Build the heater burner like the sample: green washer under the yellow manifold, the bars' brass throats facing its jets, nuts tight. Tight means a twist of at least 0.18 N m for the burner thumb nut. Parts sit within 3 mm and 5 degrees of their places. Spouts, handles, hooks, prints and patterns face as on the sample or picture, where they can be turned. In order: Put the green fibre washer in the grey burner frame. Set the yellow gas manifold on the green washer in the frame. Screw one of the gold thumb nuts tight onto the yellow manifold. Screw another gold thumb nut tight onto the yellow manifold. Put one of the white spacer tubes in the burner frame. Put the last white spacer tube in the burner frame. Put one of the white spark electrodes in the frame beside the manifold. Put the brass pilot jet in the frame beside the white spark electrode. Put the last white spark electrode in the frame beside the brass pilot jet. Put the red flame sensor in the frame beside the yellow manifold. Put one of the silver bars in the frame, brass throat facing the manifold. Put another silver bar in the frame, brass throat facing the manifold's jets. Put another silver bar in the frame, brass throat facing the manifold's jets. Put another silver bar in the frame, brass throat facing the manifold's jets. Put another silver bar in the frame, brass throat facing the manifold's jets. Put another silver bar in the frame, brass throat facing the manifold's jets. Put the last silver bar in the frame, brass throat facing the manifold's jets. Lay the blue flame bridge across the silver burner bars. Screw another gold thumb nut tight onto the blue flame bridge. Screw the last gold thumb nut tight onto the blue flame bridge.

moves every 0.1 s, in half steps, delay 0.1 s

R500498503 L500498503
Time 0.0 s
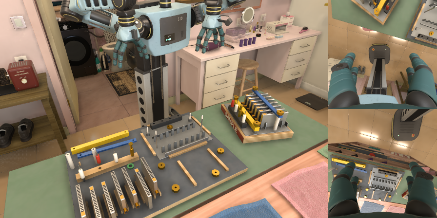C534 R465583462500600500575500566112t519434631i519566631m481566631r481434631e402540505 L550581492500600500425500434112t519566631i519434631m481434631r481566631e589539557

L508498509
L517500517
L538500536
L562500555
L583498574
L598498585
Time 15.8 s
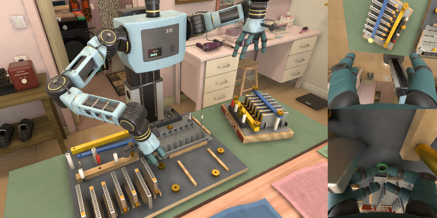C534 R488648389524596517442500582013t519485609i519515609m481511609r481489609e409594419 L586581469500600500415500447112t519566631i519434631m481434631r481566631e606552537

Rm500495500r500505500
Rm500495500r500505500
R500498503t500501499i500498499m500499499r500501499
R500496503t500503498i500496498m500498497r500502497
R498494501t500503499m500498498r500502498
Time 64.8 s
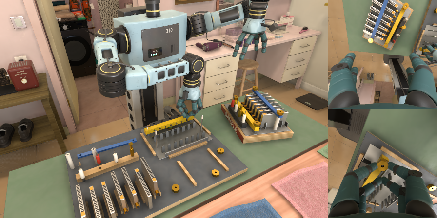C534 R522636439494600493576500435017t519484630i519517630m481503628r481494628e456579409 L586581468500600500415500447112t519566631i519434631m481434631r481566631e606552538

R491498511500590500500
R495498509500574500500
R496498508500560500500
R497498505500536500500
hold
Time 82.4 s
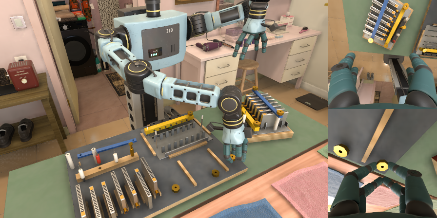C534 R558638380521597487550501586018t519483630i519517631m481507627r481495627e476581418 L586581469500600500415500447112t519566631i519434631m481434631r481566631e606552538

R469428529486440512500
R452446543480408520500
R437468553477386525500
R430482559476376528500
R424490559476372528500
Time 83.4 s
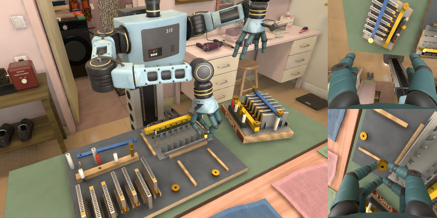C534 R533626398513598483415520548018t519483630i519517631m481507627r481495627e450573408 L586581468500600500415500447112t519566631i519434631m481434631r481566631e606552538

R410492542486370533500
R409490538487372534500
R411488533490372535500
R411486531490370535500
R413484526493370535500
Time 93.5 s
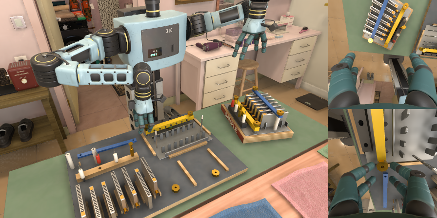C534 R476635417494600495556500417031t518477631i519523631m481523631r481477631e404572416 L586581468500600500415500447112t519566631i519434631m481434631r481566631e606552537

R511502491498384501500t500505500i500495500m500495500r500505500e499494498
R509500495500420500500t500510500i500490500m500490500
R504500499500456500500t500507500m500494500r500505500
Rt500499500i500496500m500496500r500505500
Ri500501500m500497500r500505500
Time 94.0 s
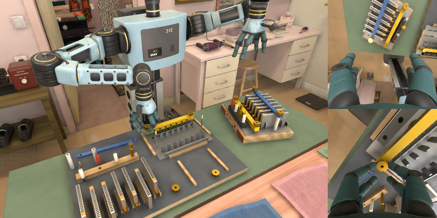C534 R479636416498600492595500470020t519482631i519518632m481516631r481482631e404571416 L586581468500600500415500447112t519566631i519434631m481434631r481566631e606552537

Rt500503499i500496498m500498499r500503499
R498500501500500500500t500509498i500488496m500491497r500509497
Rt500514495i500481492m500485493r500515493
Rt500514495i500479492m500484493r500516493
Ri500478491r500511495
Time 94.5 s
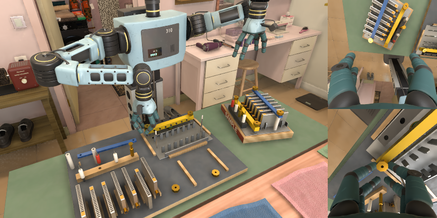C534 R479636416498600492596500471018t518483631i519517631m481506627r481493627e404571416 L586581468500600500415500447112t519566631i519434631m481434631r481566631e606552537

R500498503500502500500r500508496
R497498503500512500500i500479491
R494498505500542500500
R489498509500576500500
R488498513500610500500
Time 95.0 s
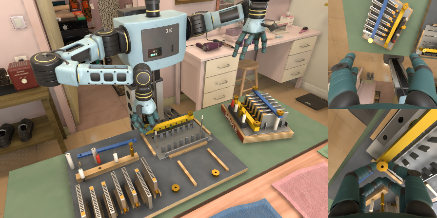C534 R478636416497600492593500463018t518483631i519517631m481505627r481494627e404572416 L586581468500600500415500447112t519566631i519434631m481434631r481566631e606552537

R487498516500630500500
R488498520500640500500
R492498522500642500500e502500499
R498498523500644500500e502500499
R502498524500644500500e502500499
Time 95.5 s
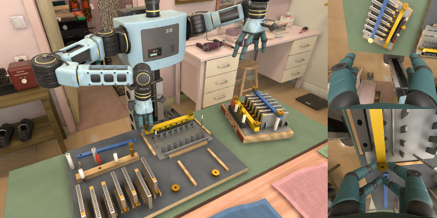C534 R476636419492600498525500403018t518483631i519517631m481505627r481494627e404573416 L586581468500600500415500447112t519566631i519434631m481434631r481566631e606552537

R506498523500644500500e502500499
R512498521499644498500
R515498518500644500500
R517498514500644500500
R521498509500644500500
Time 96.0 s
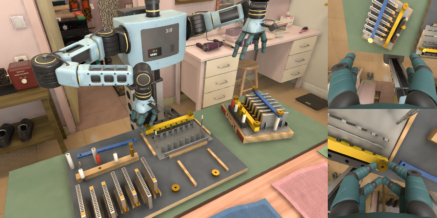C534 R477636424495600507419500441018t518483631i519517631m481505627r481494627e404573416 L586581468500600500415500447112t519566631i519434631m481434631r481566631e606552537

R522498505499644498500
R521498500499644498500e500498500
R520498496499644498500e500496500
R519498492502644499500e500496500
R517498489502644499500
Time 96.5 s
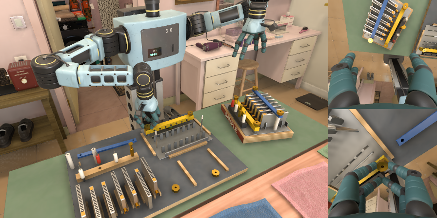C534 R482636424503600507406500534018t518483631i519517631m481505627r481494627e404573416 L586581468500600500415500447112t519566631i519434631m481434631r481566631e606552537

R513498484500644500500
R509498482500644500500
R505498481500644500500
R499498480500644500500
R495496481500644500500e500500500
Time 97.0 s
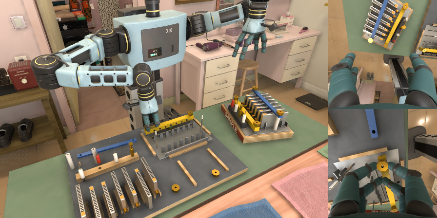C534 R485636420509600501497500600018t518483631i519517631m481505627r481494627e404574417 L586581468500600500415500447112t519566631i519434631m481434631r481566631e606552537

R490498482500642500500e502494499
R488498486500632500500
R487498490500616500500t500510497i500484494m500494497r500506497
R491496495500580500500t500503499i500494498m500498499r500502499
R493496498500544500500t500499500i500501500m500501500r500499500
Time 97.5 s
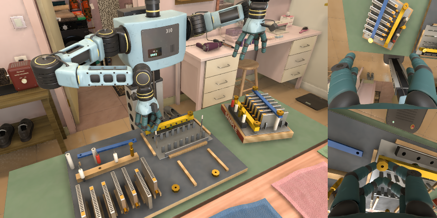C534 R483636416505600493582499558018t518483631i519517631m481506627r481494627e404574417 L586581468500600500415500447112t519566631i519434631m481434631r481566631e606552537

Rt500497500i500503500m500503500r500497500
R498498501t500495500i500505500m500505500r500495500
Rt500494500i500506500m500511502r500489502
Rt500497500i500503500m500512503r500488503
Rm500511503r500490503
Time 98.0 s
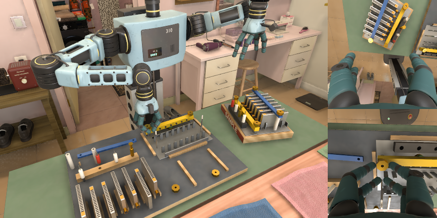C534 R482636416505600493588499547028t518478631i519522631m481511628r481488628e404574417 L586581468500600500415500447112t519566631i519434631m481434631r481566631e606552537

R500500503500494500500m500507502r500493502
R504498505500464500500m500505501
R508498509498428501500m500503501
R512496514498392501500
R511498517500370500500
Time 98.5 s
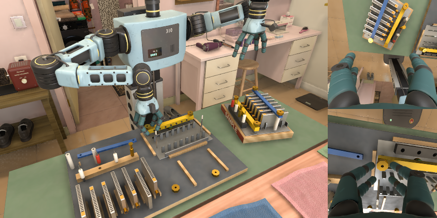C534 R483635416506600494573500569031t519477631i519524631m481523631r481478631e404574417 L586581468500600500415500447112t519566631i519434631m481434631r481566631e606552537

R508498519500360500500r500499500e502496499
R505500522500356500500e503494497
R499500524499356498500e500494500
R497500524499356498500e502494499
R490500522500356500500e502496499
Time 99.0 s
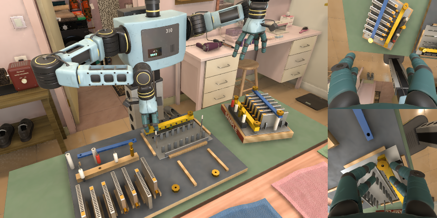C534 R485635421508600502476500597031t519477631i519524631m481523631r481477631e404573417 L586581468500600500415500447112t519566631i519434631m481434631r481566631e606552537

R487498519500354500500
R483498514500354500500
R481500511500354500500
R478500508500356500500
R478500505500356500500
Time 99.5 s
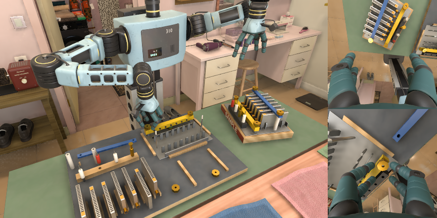C534 R481635424502600508403500523031t519477631i519524631m481523631r481477631e404573416 L586581468500600500415500447112t519566631i519434631m481434631r481566631e606552537

R479498500499356498500
R479498494499354498500e504494499
R481498490498354501500e500492497
R484500487498354501500e505490496
R487500485498356501500
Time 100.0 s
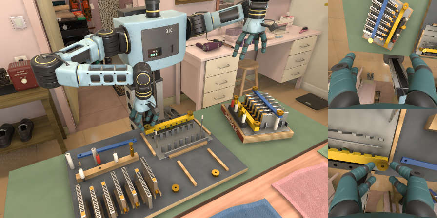C534 R477635423494600505435500424031t519477631i519524631m481523631r481477631e404572416 L586581468500600500415500447112t519566631i519434631m481434631r481566631e606552537

R492500481500356500500
R496500480500356500500
R502500480500356500500
R506498482500356500500
R510498484498356501500
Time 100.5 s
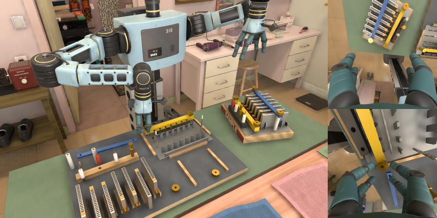C534 R476636418493600497537500407031t518477631i519524631m481523631r481477631e404572416 L586581468500600500415500447112t519566631i519434631m481434631r481566631e606552537

R511500488498366501500e503492497
R511502491500384500500t500506500i500494500m500495500r500506500
R509500495500420500500t500510500r500510500
R504500499500456500500t500505500i500494500m500495500r500505500
Rt500499500i500494500m500495500r500505500
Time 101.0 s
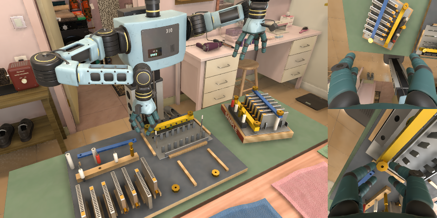C534 R478636416497600492593500464023t519481631i519520631m481520631r481481631e404571416 L586581468500600500415500447112t519566631i519434631m481434631r481566631e606552537

Ri500499499m500495500r500503500
Rt500504499i500496498m500497499r500503499
Rt500509497i500488495m500491496r500509496
R498498501t500514495i500481492m500485493r500515493
Rt500514495i500479492m500485493r500516493
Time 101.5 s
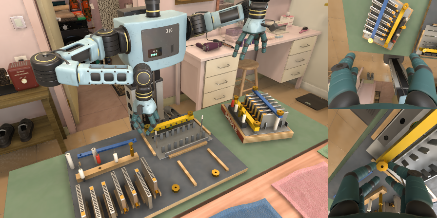C534 R479636416497600492596500471020t519482631i519518631m481514630r481487630e404571416 L586581468500600500415500447112t519566631i519434631m481434631r481566631e606552537

R498498501500504500500r500511495
R498498501500512500500
R494498505500542500500
R489498509499576498500
R488498513499610498500
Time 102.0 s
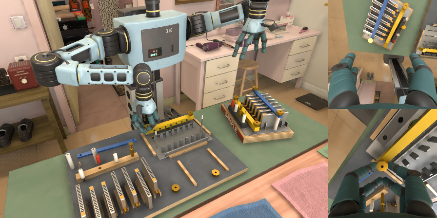C534 R478636416496600492590500457018t519483631i519517631m481507627r481495627e404572416 L586581468500600500415500447112t519566631i519434631m481434631r481566631e606552537

R487498516500628500500
R488498520502640499500
R492498522502644499500e500502500
R497498524500644500500e502498499
R502498524500644500500e503496497
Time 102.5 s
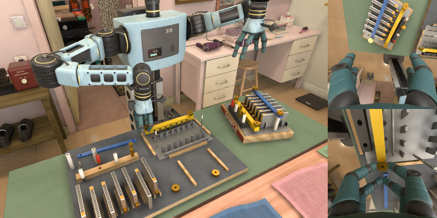C534 R476636419492600499514500401018t518483631i519517631m481507627r481495627e404572416 L586581468500600500415500447112t519566631i519434631m481434631r481566631e606552537

R506498523500644500500
R511498519502644499500
R514498517502644499500
R517498514500644500500
R519498510500644500500
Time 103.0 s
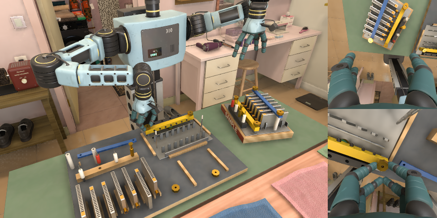C534 R477636424495600507419500441018t518483631i519517631m481507627r481495627e404573416 L586581468500600500415500447112t519566631i519434631m481434631r481566631e606552537

R521498506500644500500
R521498500500644500500e502500499
R520498496500644500500e502496499
R519496492499644498500e500496500
R517496489499644498500e500496500
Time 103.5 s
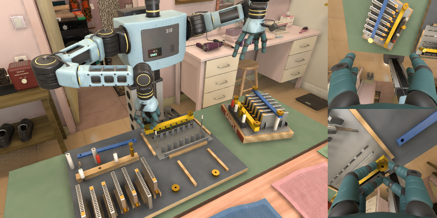C534 R482636424503600508410500544018t518484631i519518631m481507627r481495627e404573416 L586581468500600500415500447112t519566631i519434631m481434631r481566631e606552537

R513498484499644498500
R509498482500644500500
R505498481500644500500
R500496482500644500500
R495496481500644500500
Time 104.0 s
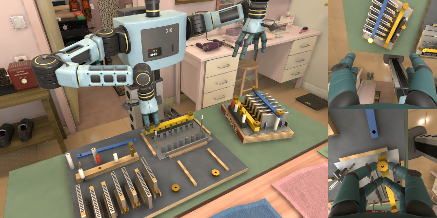C534 R485636420508600501487500599018t519484631i519518631m481507627r481495627e404574417 L586581468500600500415500447112t519566631i519434631m481434631r481566631e606552537

R491496484500642500500i500479491
R488498486500632500500e502500499
R488496489500616500500t500510497i500484494m500494498r500506498e499496498
R491496495500580500500t500503499i500494498m500498499r500502499
R494498500500544500500t500499500i500501500m500501500r500499500
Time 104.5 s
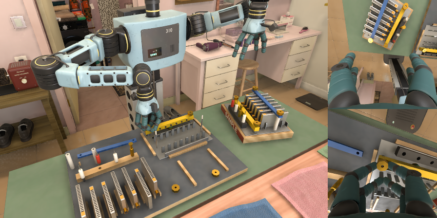C534 R483636416505600493582500558018t519483631i519517631m481507627r481495627e404574417 L586581468500600500415500447112t519566631i519434631m481434631r481566631e606552537

R497498500t500497500i500504500m500503500r500497500
Rt500496500i500505500m500505500r500495500
Rt500494500i500506500m500510502r500488502
Rt500497500i500503500m500511503r500487503
Rm500510503r500489503
